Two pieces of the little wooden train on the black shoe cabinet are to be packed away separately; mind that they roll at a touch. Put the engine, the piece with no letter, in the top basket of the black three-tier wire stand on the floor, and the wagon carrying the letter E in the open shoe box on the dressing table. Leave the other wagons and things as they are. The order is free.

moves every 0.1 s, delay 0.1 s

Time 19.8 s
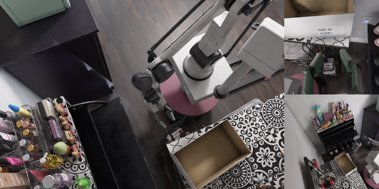C573 R528801312548563439421500438041e592710415

R455437505498536499500
R454438506498535500500
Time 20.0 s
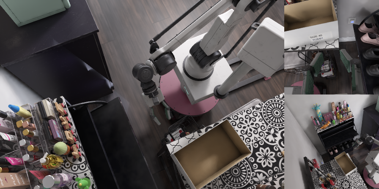C573 R521790313535563430411500455041e601711420

R452438506498535500500
R451439505498535500500
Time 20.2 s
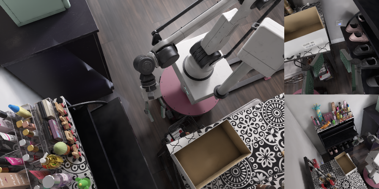C573 R514780313521562425404500474041e607713424

R450440505498535500500
R449441505498534501500
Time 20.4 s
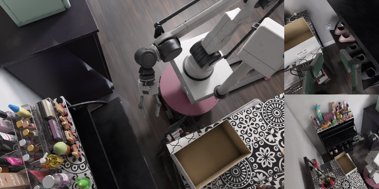C573 R506770314506562422400500492041e612714426

R448441504498534501500
R447441504498534501500
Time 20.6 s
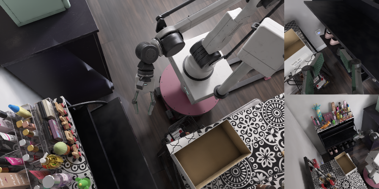C573 R498761315491561422401501511041e614715427

R447442503498533501500
R446443503498533502500
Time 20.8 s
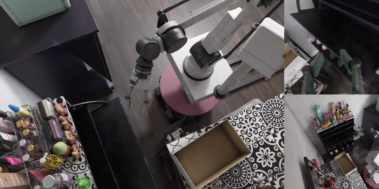C573 R489751316477561424405501530041e614715427

R444444501498532502500
R443445500498532502500
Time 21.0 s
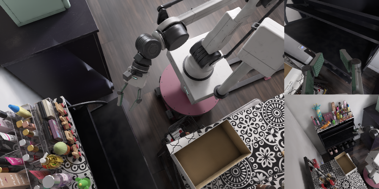C573 R481742316463561429411501546041e612715427

R442446499498531502500
R441448498498530502500
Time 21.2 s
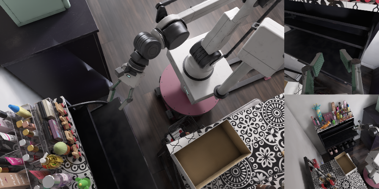C573 R472733317451560437421501561041e608713425

R440451497499529503500
R442457495499526503500
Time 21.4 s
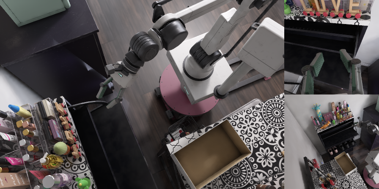C573 R462725317441559445433501574041e602712422

R446464494499523503500
R454473493499518502500
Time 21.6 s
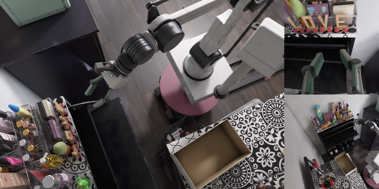C573 R453717316433559455445500583041e594711417

R464482493500513501500
R477490495500508501500
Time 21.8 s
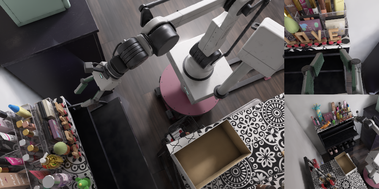C573 R445712315428558463454500589041e587710412

R488496498
hold
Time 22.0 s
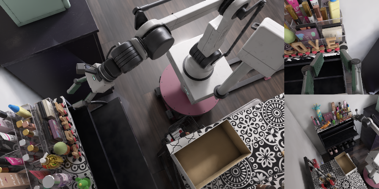C573 R440710314426558467459500591041e583710409

hold
hold
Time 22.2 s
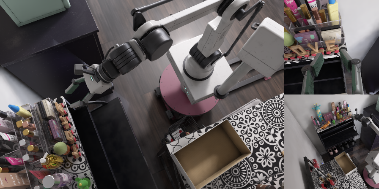C573 R439710314425558468461500592041e582710408

hold
R495501497
R489503494
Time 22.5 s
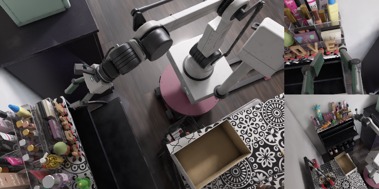C573 R439710314425557468461500592041e582710408

R482505491500499500500
R478506490
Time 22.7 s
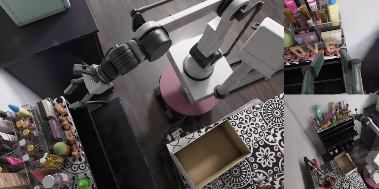C573 R438710313425557468461500592041e581710407

R477507490
R478507491
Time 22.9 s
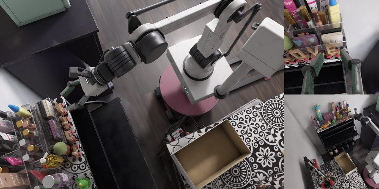C573 R434711311425557467460500592041e578710405

R482506493
R487504495
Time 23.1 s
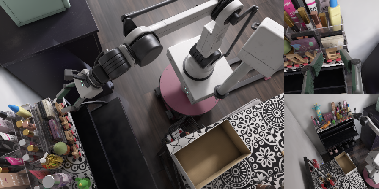C573 R431712310425557467460500592041e575711403

R492502497
hold
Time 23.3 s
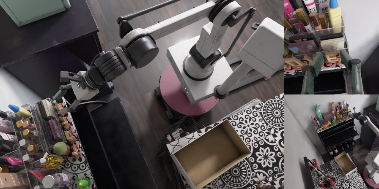C573 R428713309425557467460500592041e573711402

R499500499
hold
